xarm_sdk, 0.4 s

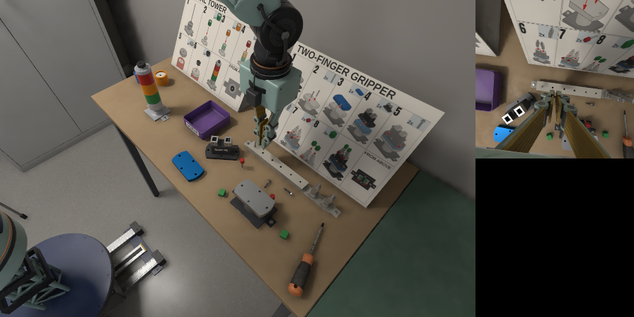R 827 -402 97, 1 -1 -100, 0 -100 1, 4. Base. Camera 428 -722 687, 40 44 -80, 73 -69 -1
arm.set_servo_cartesian([826.9, -401.9, 97.2, 179.5, -0.3, 0.0])
arm.set_gripper_position(21)
base.move(0.0, 0.0, 0.0)

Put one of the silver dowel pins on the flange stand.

arm.set_servo_cartesian([753.0, -462.7, 137.1, 180.0, -0.5, 0.0])
arm.set_gripper_position(0)
base.move(-0.2, 0.0, 0.0)
